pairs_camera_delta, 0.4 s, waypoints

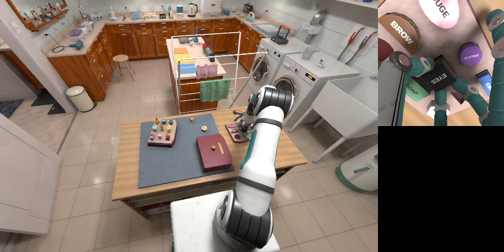R 405 13 1044, 2 66 75, 97 -20 14, 34, tips 0 -27 147, 89 -29 145, 14 19 145, -14 19 145, -99 -32 140. Base. Camera 840, 0 -65 -76

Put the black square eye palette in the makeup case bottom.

position x=+0 y=+5 z=+6 rotation rx=-0.1 ry=-0.1 rz=+0.1 grip=-13 thumb thumb_x=+0 thumb_y=+19 thumb_z=-9 index index_x=+1 index_y=+0 index_z=+0 middle middle_x=+4 middle_y=-13 middle_z=-4 ring ring_x=-5 ring_y=-12 ring_z=-3 little little_x=+0 little_y=+0 little_z=+0 | base forward=-1 left=+0 turn_left=+0.0
